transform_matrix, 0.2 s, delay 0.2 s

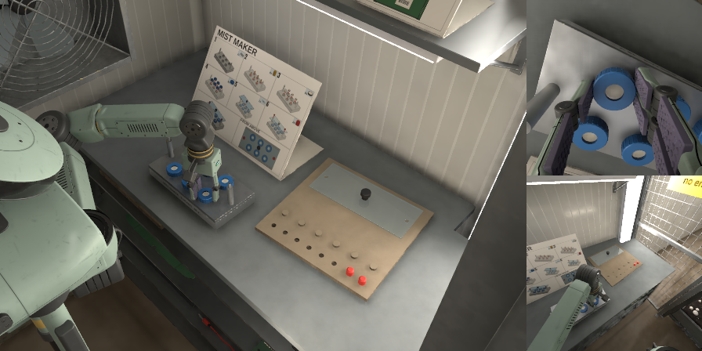R 581 55 62, 0 0 -100, -43 90 0, 42. Camera 33 -721 1074, 49 50 -71, 71 -70 0
matrix: -0.903 -0.430 0.001 0.581 -0.430 0.903 0.000 0.055 -0.001 0.000 -1.000 0.062; gripper: 0.042

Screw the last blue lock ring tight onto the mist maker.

matrix: -0.898 -0.440 0.001 0.581 -0.440 0.898 0.000 0.055 -0.001 0.000 -1.000 0.062; gripper: 0.052
